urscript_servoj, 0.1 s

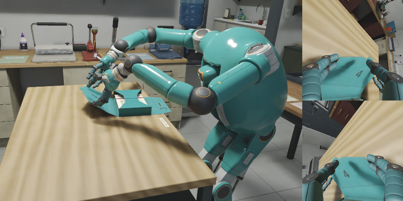R joints 89 72 -67 101 -118 38 5, 673 -183 945, 69 36 -62, -24 -70 -67, 69, tips 0 -42 146, 12 41 146, -12 46 146. L joints 82 38 -44 88 -131 59 -6, 687 0 946, 63 -46 -63, 15 -72 68, 68, tips 0 42 145, 12 -41 147, -12 -46 146. Torso joints 422. Base. Camera 778 1070 1335, -29 -89 -36, -95 30 4
servoj([1.5462, 1.2584, -1.1749, 1.7607, -2.0677, 0.6684, 0.0936]) # right
rq_move(116) # right
set_thumb([0.000, -0.042, 0.146]) # right
set_index([0.012, 0.041, 0.146]) # right
set_middle([-0.012, 0.046, 0.146]) # right
servoj([1.4388, 0.6678, -0.7693, 1.5353, -2.2863, 1.0301, -0.1041]) # left
rq_move(117) # left
set_thumb([0.000, 0.042, 0.145]) # left
set_index([0.012, -0.041, 0.147]) # left
set_middle([-0.012, -0.046, 0.146]) # left
set_torso([0.422])
set_base([0.000, 0.000, 0.0000])

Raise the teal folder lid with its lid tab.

servoj([1.5163, 1.3094, -1.1419, 1.8644, -2.1796, 0.6636, 0.2719]) # right
rq_move(148) # right
set_middle([-0.012, 0.032, 0.146]) # right
servoj([1.4006, 0.6939, -0.7373, 1.6525, -2.3523, 1.0545, 0.0191]) # left
rq_move(147) # left
set_middle([-0.012, -0.033, 0.145]) # left
set_torso([0.423])
